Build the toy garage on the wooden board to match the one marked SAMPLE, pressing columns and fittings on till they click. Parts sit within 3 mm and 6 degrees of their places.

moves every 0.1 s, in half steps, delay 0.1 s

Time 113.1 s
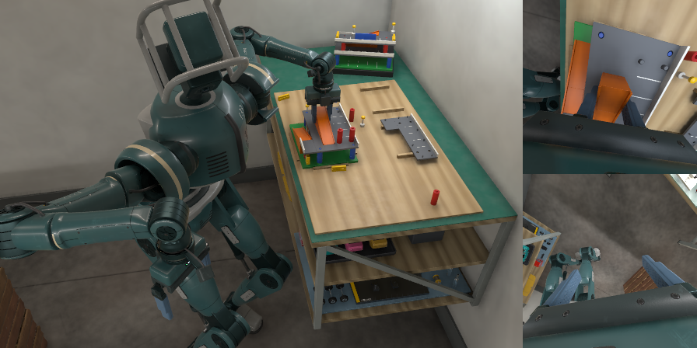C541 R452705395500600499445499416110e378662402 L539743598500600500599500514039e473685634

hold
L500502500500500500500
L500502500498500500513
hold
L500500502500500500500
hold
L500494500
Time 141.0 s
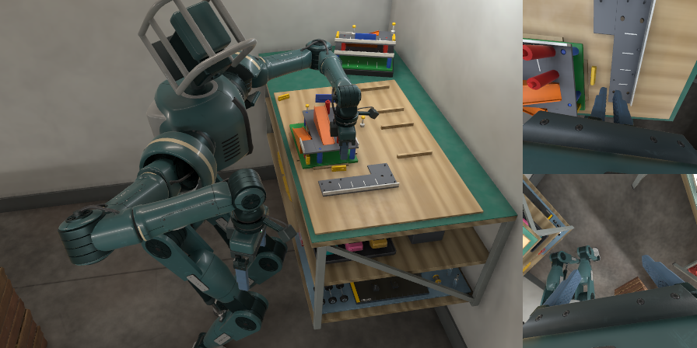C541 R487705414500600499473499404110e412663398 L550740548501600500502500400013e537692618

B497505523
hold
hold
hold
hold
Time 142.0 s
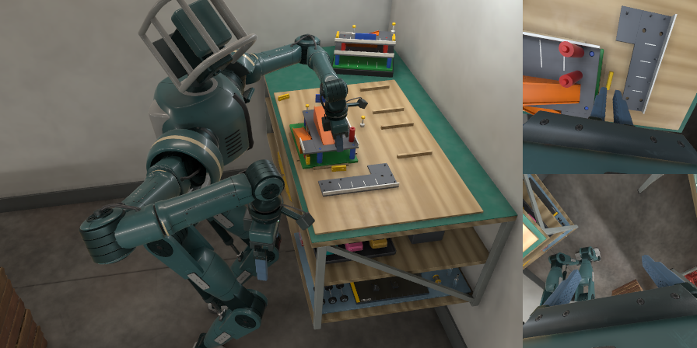C541 R493705418500600499479499402110e421663399 L550741556517598501507500400013e528692629

L510532499503502453500
L506530499503500467500
L504520499502500484500
L502508500
hold
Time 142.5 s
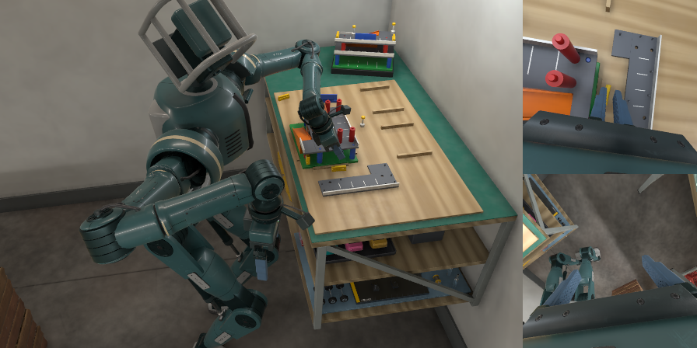C541 R493705419500600499479499402110e421663399 L552748555547588503507500400013e527697629

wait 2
L502528502500498500500
L504556501500496500500
L502560502
L500544500
L498526500
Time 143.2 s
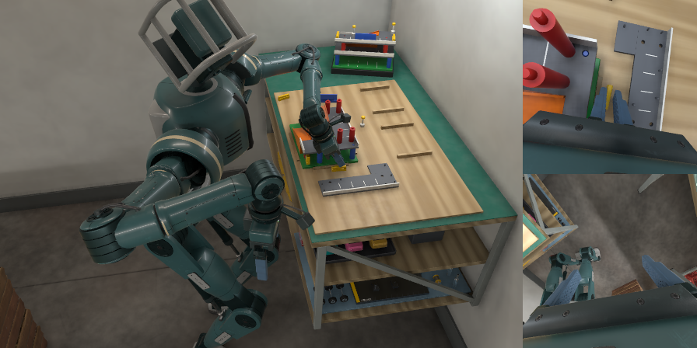C541 R493705419500600499479499402110e421663399 L553757556546588504509500400013e527701628

L500508500500500498487
hold
hold
hold
L500496498500498500500
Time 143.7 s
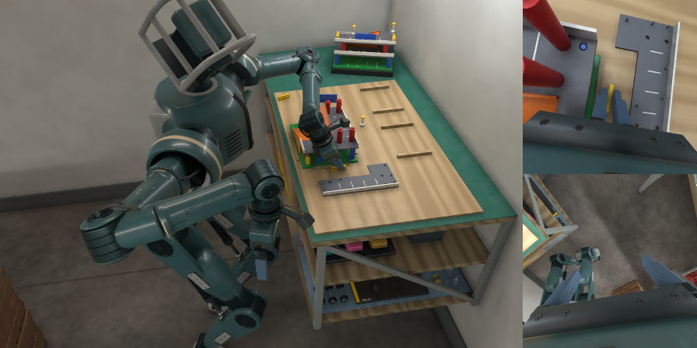C541 R493705419500600499479499402110e421663399 L553760556547588504509500400010e527702628

L497476494500488500500
L492456487500472500500
L484460476500446500500e547500431
L477476467500424502500e560490398
L472488464500414500500e559474388
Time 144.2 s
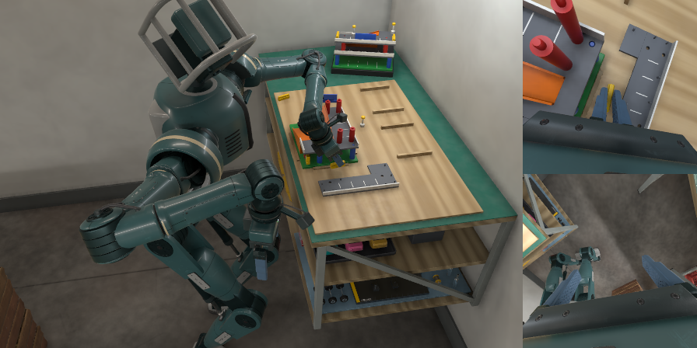C541 R493705419500600499479499402110e422663399 L550753552544588517537499407010e532702621

L471492464500410500500e547458394
L471498464500410500500e536448402
Re498496502 L470498462500410500500e526444411
L468500460500410498500e517444421
L468502458500412498500e508444430
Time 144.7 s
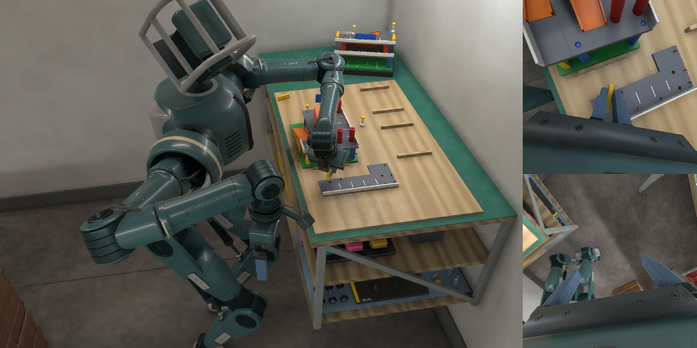C541 R493705418500600499479499402110e422663399 L542752542517588544593500464010e543691593

L470512460498426500500e504468443
Re500502500 L476518463498444500500e501498464
L485518480498468500500e501514482
L495510493e499506494
L500504500
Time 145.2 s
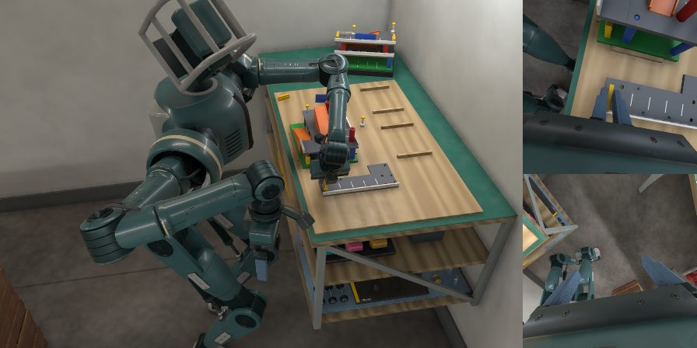C541 R493705418500600499479499402110e421663399 L535755534493588546599500514010e544685580

hold
hold
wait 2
L498502502
L497504505500498500500
L497506505
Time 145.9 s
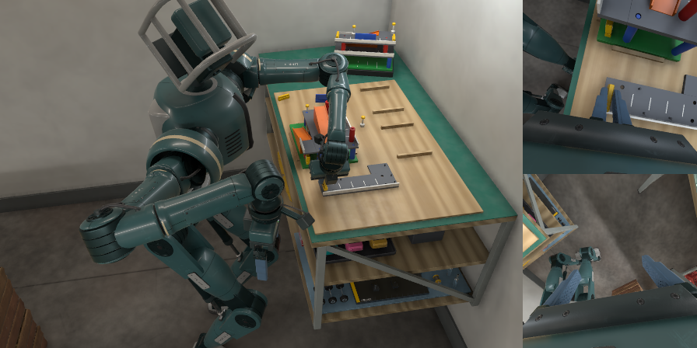C541 R493705419500600499479499402110e421663399 L535756534493589546599500514010e544685581

L498506502
L498506502
L498508502
L500512500
L502514498
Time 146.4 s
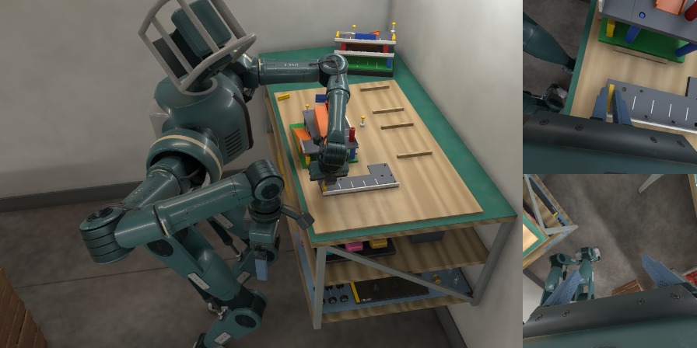C541 R493705419500600499479499402110e421663399 L535758535493588546599500515010e544686581

hold
L500506500
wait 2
L500512500
L500516500
L500520500
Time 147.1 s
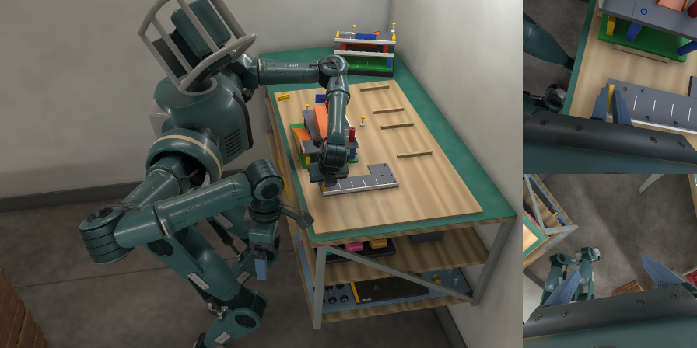C541 R493705419500600499479499402110e421663399 L535759535493588546599500515010e544687581

L500520500
hold
L500516500
L500504500
L500492500
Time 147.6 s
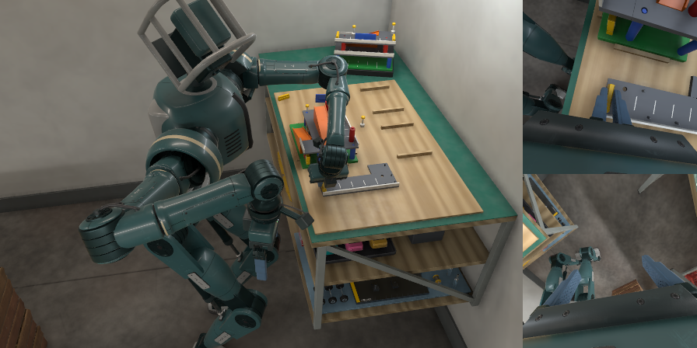C541 R493705419500600499479499402110e421663399 L535759535493588547599500515010e544687580

L500490500
hold
hold
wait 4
L500504498
L500510498500500498510
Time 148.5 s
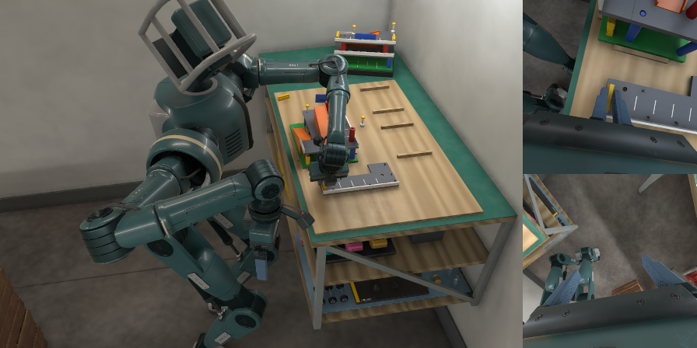C541 R493705419500600499479499402110e421663399 L535758535493589546599500515010e544687581

L500508500
hold
hold
L500496500
L500470500
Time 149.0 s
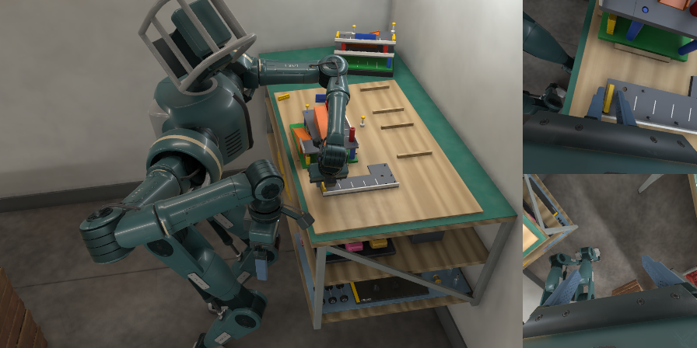C541 R493705419500600499479499402110e421663399 L535759535493589546599500515020e544687581

L500436500e498450502
L500402500e495422505
L501384504500496500500e485396510
L499384524496484501500e480406541
L497398551494470499503e477434578
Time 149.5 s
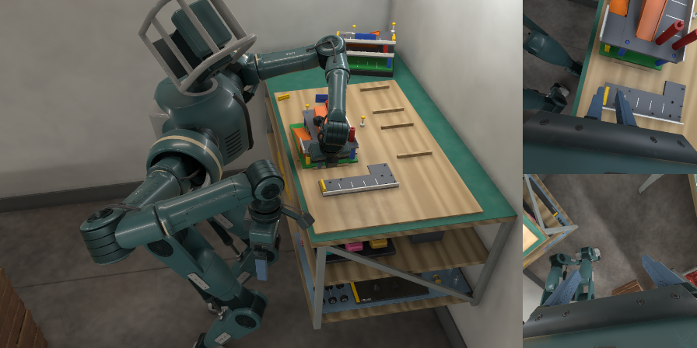C541 R493705418500600499479499402110e422663399 L535737536493589545599499517020e543672583

L498436585492462499500e472468615
L500472611492460497500
L500496623490456497500
L500504623491454495500
L500506623491454493500
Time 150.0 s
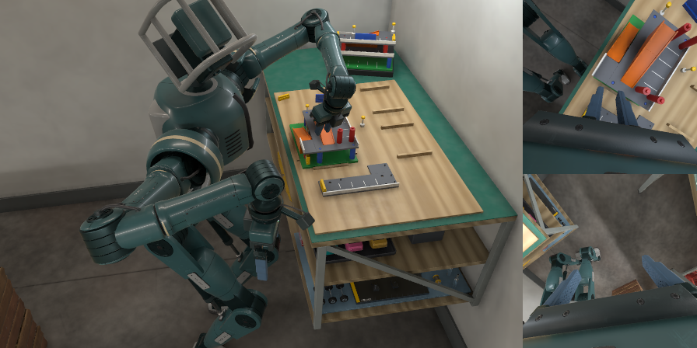C541 R493705419500600500479500402110e422663399 L535726562481593532586500551023e534664613

L500506623493452493500
L498506624493450491500
L492506624493450491500
L484506624495450491500
L473506621496448488500
